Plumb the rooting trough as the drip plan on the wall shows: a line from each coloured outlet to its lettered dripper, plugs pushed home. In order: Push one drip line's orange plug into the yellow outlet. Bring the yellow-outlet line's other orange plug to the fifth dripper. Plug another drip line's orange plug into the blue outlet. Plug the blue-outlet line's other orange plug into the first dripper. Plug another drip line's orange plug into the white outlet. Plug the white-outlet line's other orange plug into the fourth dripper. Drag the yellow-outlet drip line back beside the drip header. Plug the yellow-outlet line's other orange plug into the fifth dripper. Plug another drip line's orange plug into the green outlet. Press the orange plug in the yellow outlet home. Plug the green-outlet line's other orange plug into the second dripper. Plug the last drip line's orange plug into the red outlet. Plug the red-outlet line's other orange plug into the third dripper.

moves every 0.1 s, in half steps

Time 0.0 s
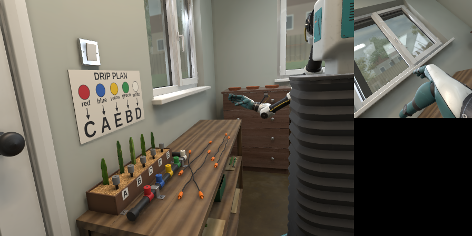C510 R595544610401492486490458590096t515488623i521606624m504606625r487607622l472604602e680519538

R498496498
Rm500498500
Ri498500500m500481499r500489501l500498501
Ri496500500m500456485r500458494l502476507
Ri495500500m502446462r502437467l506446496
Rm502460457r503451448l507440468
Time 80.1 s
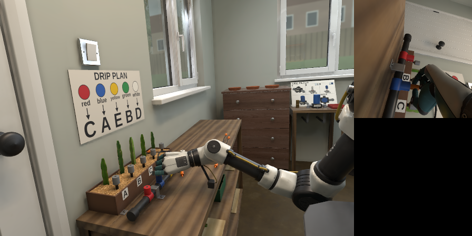C510 R474586437423538551438476425000t510537604i518557608m506545563r490543556l478542551e591588390

hold
R502514498498500498500
R502500500500500500500t508518489i504480487
R500498500t503507497i501492496
Rt500499500i500501500
Rt499496501i499503500
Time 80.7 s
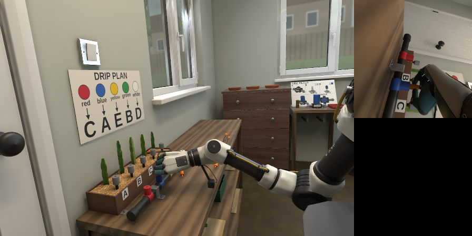C510 R475585437423539551438475425000t510536605i518558608m506545563r490543556l478542551e591588390

Rt500494501i500504500
R500498498t503490501i499509499m500499505r500498504l500498504
Rt505493501i499509499m500498507r500499504l500499503
R502494496t505497501i499504500m500499507r500498507l501498505
R504494496t504500500m500500506l501499503
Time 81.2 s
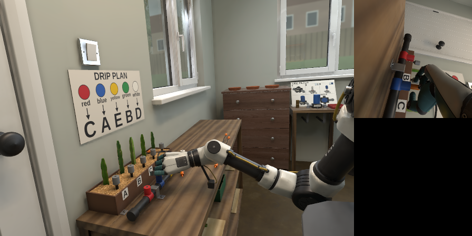C510 R474586437423538551438475425015t514526606i517569607m506543569r490541560l478540554e591588390

R512490491r500500503
R525486483i500499500m500500503r500500502l500500502
R543476474500502500500t501500500r500500502
R557470471498506500500r500500502l500500502
R556466491496514498500
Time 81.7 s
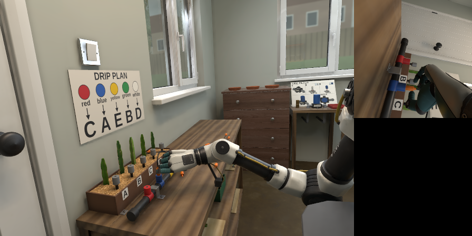C510 R482582434424539552437475426014t517527606i517567608m506543574r490540565l478539558e601588390

R547468520490524494500r500500501l501500501
R540468552486536491500l501500501
R541468572482546489500
R542464584480552489500
R544462590480556489500
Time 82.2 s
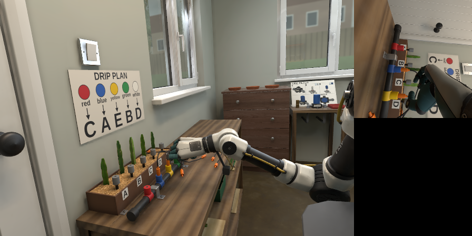C510 R492576444441549564420473447014t517527606i517567608m506543574r490541566l479539559e605585394

R544464592480556489500
R544468594479556487500
R546476598479556487500
R548490600481554487500
R550506602481552487500
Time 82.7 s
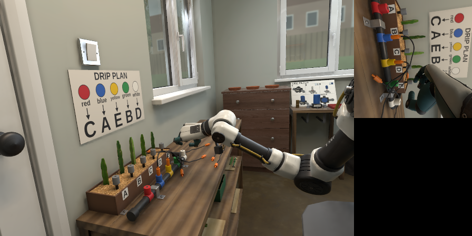C510 R506571470482567572403477497014t517527606i517567608m506543574r490540566l479539559e598580402

R551518602483550487500
R551528602482548489500
R550534598484546489500
R550538598484544489500
R548544596484542489500
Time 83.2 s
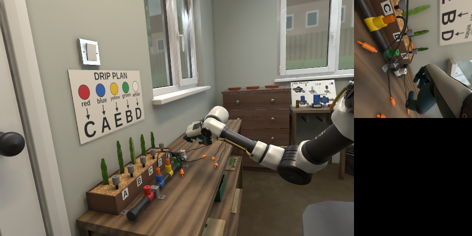C510 R519578494515577562408488537014t517527606i517567608m506543574r490541566l479539559e589574408

R542552586484540491500
R535560572486536491500
R524564547488530491500
R513562525492520494500
R506550506496512496500
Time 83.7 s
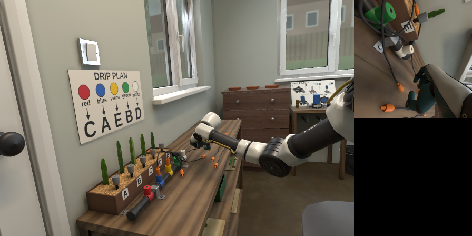C510 R527592509535582546421499561014t517527606i517567608m506543574r490541566l479539559e576568410

R502536500498508498500
R500516498
hold
R502498496
hold
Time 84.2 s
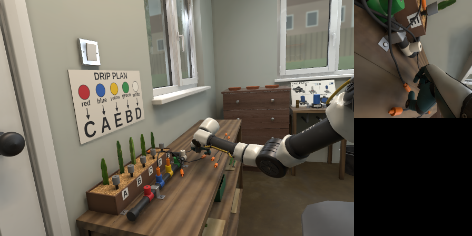C510 R527598509537582544423500564014t517527606i517567608m506543574r490540566l479539559e574568409

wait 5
R500494498
hold
hold
hold
R502508498
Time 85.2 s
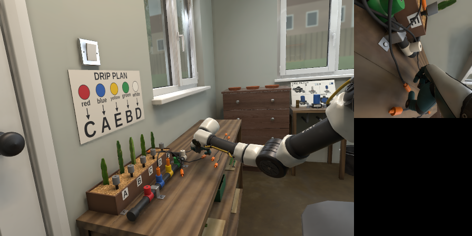C510 R528598509537582544423500564014t517527606i517567608m506543574r490540566l479539559e574568409

R502520498500498500500
R502526498
R502520498500496502500
hold
hold
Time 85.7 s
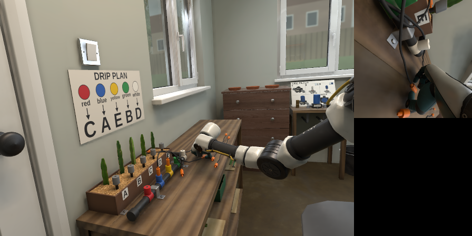C510 R528603510536582545422500562014t517527606i517567608m506543574r490540566l479539559e575569408

hold
R500496496t501505500i501495500
hold
Rt500504500i500495500
Ri500495500
Rt500501500i501495500
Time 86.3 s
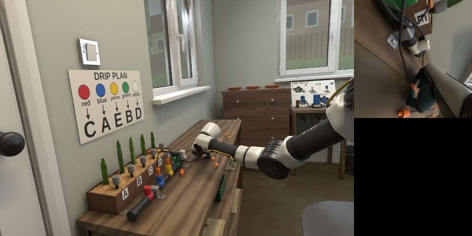C510 R528603510536582545422500562006t518532606i518561608m506543574r490540566l479539559e575569408

Rt500502500i501495500
Rt500503500i501495500
Rt500503498i500496497
Rt502514492i503487491m500500498r500500497l500500498
Rt503522486i505480484m500500497
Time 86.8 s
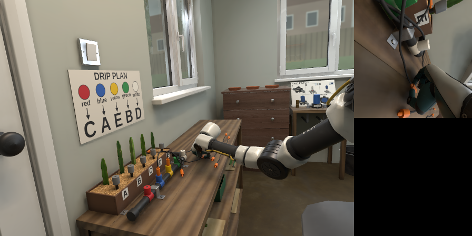C510 R528603510536582545422500562002t518533606i518558608m506543574r490541565l479539559e575569408

Rt502518489i504483488m500500497r500500497l501500497
Rt501514492i503486492m500500497r500500497
Rt501511494i502489494m500500497r500500497l501501498
Rt501513493i503487493m500500497r500500497l500500498
Rt501515491i503485490m500500497r500500497l500500498
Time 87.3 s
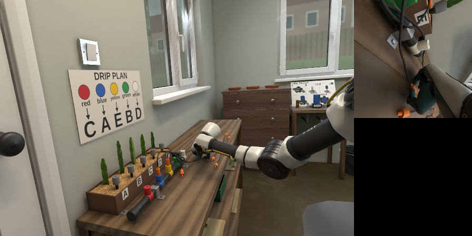C510 R528603509536582545422500562002t518533606i518558608m506543568r490540561l479540555e575569408

Rt501513493i503487492m500500497l500500498
R500492498t502517490i504484489m500500497r500501497l500501498
R500482498t502519488i504481487m500500497l500501498
R498466496i504482487m500501498
R496448490498502504500t501515491i503485491m500501498r500501498l500501498
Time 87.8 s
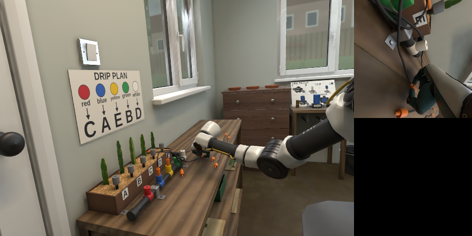C510 R527601509536582545422500562002t518534606i519558608m506543564r490541557l479541552e575569409

R487438473492502510500t501511493i502488493
R474436455483504517500m500501499r499501499l500501499
R461434436477506525500r499502500
R453430424473506531500t501514492i503486491
R452428420471506533500t501516490i504484489r500501500
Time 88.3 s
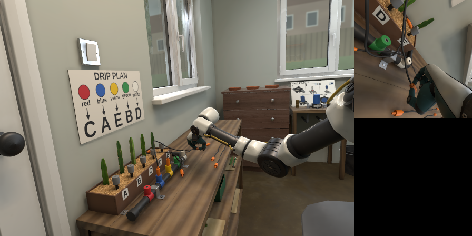C510 R521588500526590534424497565003t518534606i518558608m506545562r490543556l478542550e576568410

R452428418468506535500t501519488i504481487
R450428418468508535500t502521486i505479485
R450428416468508535500t502524483i505477482
R450428416468508535500t503525482i506477481
R450430416468506535500
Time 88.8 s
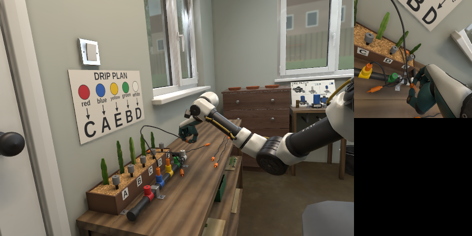C510 R507571478497600508430493571003t518534607i519558608m506545562r490543556l478542550e575567411

R446434416468506535500
R442442415468506535500
R436450417468506535500t500523483i505478484
R430460417471506533500t499521485i504480486
R424472417471506533500t498517488i503484489m500501499r500501499
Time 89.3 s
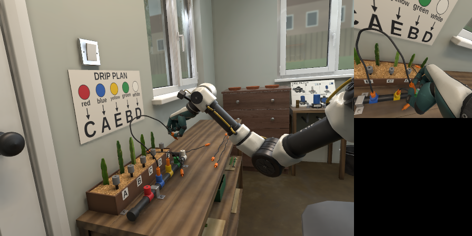C510 R491558458469594484436492576003t520534607i519557608m506545562r490543556l478542550e570567408

R420482416473506533500t498513491i503488492l500501499
R417490420473506531500t498511492i502489493r500500499
R415496422473506531500l500500501
R413500424475506529500
R411504422475506529500t501509495m500499501r500500501
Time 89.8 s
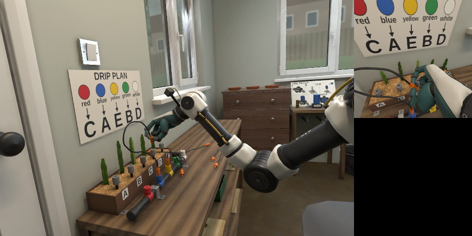C510 R470556438446577467442494581001t516535604i524557608m506546561r490544555l478542550e559573395

R411504420475506529500
R411504420475506531500
R415508424477506529500
R419516428477506529500
R435530441479506523500t504511494i497486491
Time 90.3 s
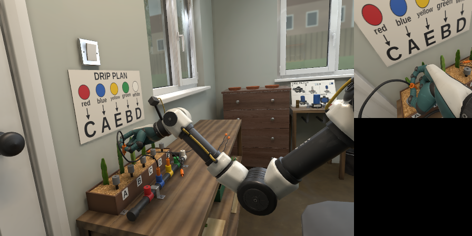C510 R450557422430556457446498584000t516536605i524557608m506545562r490544556l478542551e548577377

R458548460485504517500t504514492i497484489
R479550479492502510500t505516491i500481487
R492542492t504513492i501484489r499500499l500500499
R496524496498500504500t503509495i501488492m500501499
R500510498
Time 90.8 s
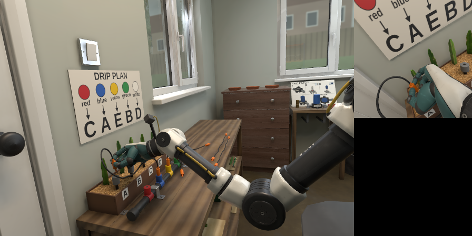C510 R442568415423544453448500586002t518535606i518558608m506545562r490543555l477542550e549581370

Ri502489493m500500501l501500500
hold
hold
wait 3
R498500494499500512500
R496506492497500524500
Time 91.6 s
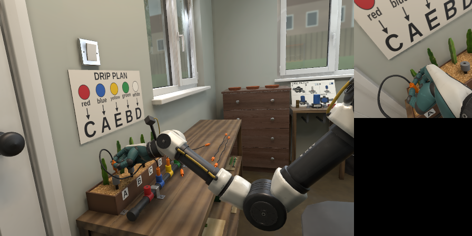C510 R441568415422542453448499586002t519534606i518558608m506545563r489543555l478542550e550581370

R498512494497500522500
R500512498r500500501
R500512498
R500514496
R502514496504502502500
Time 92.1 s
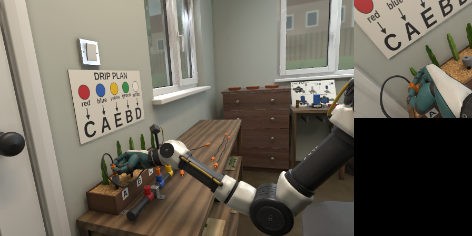C510 R441571414418534453448495586002t519534606i518558608m506545563r489543556l478542550e553584369

R502516494508502504500t501511494i503488493
Rt501514492i503485491
Rt500517490i502483489
Rt500519488i500482487
R500506498t501521487i503479485
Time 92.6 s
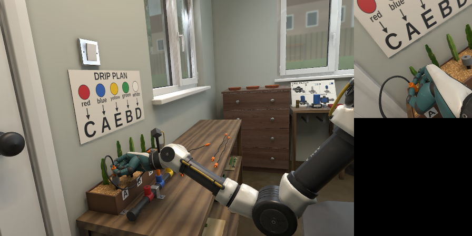C510 R441572414417533455450491586002t520535605i519557607m506545563r489543556l478542550e554584368

Rt502524485i505477483
hold
Rt501523484i505477482
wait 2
R502512498506498500500
R504524498516498505500
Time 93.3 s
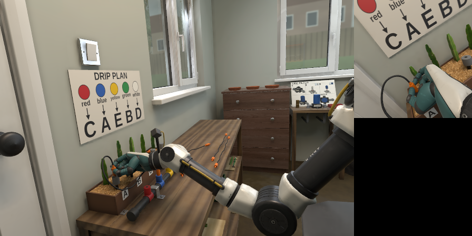C510 R441572414417533455449489585001t520535606i519557608m506545563r489543556l478542550e554585368

R504534498524500507500
R504544498528500507500
R504546498522500503500
R502540498512500501500
hold
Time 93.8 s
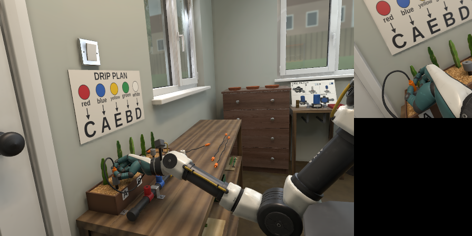C510 R441575415415535461451470582000t525537605i519557607m506545563r489543556l478542550e556586367

R502532496
hold
R502528496
R500516496500500498500
R500502496500502500500t498516490i504482488
R500500496t498506497i501493497
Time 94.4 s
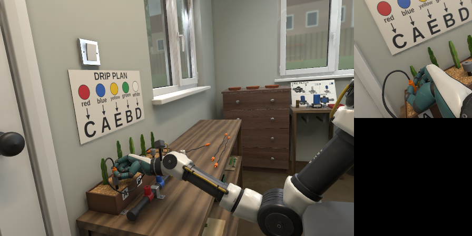C510 R441575415414535462451470582000t526537605i518557607m506545563r489543556l478542550e557586366

R500500496t500499500i500501500
Rt500497500i500503500
Rt501495502i500505500
Rt496491501i499509500m500499505r500498503l500498503
Rt493492501m500500506r500499503l501497504
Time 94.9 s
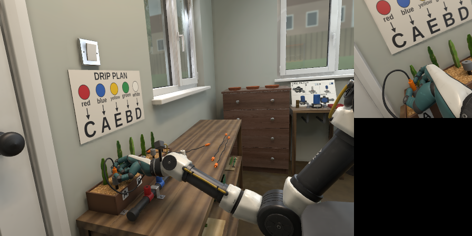C510 R441576415414535462452470582012t524529606i518566608m506544566r490542558l478541552e557587366

Rt493496500i499504500m500500506r500498506l501499504
R504494498m500500505r500499503l501500502
R512488503t498501500i500499500m500499505r500500502l501499505
R522478507r500500502
R537462516t499500500
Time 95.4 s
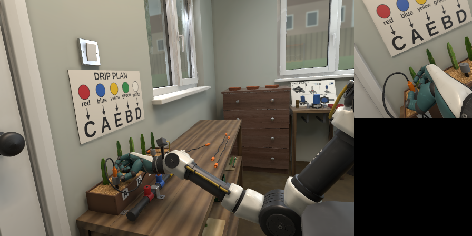C510 R444573416414535462452470582014t518527606i517567608m506544573r490541563l479539558e558587366

R553452522500502498500m500500501r500500502
R567450531498508492500r500500502l500500501
R574458537497516484500
R584464544495524476500
R590468550495530472500r500499501
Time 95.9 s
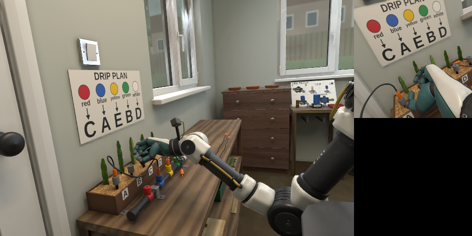C510 R461564425415544472459478588014t518527606i517567608m506544574r490541565l479539560e566589372

R592474554493534468500
R591480560494536466500
R585496566492538462500
R577514569492540462500
R563534571492540460500
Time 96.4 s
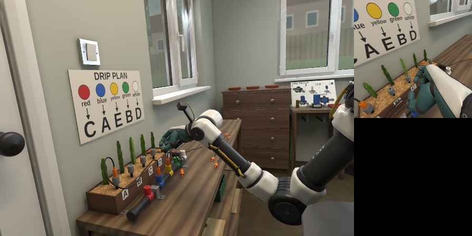C510 R480563440424564491481491598014t518527606i517567608m506544574r490540566l479539560e570588381

R551552572492540460500
R541564574492538460500
R535572572492538462500
R529576563494534466500
R524580549495530472500
